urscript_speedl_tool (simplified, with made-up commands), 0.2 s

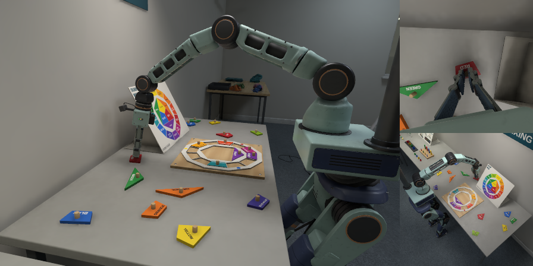R -243 391 981, -16 99 -1, -11 0 99, 12. Base. Camera 427, 1 29 96, 100 -4 0

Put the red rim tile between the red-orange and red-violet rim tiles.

speedl(in_tool([-0.001, -0.003, -0.010, 0.00, 0.00, 0.00]), a=5)
rq_move(255)
set_base([0.000, 0.000, 0.00])
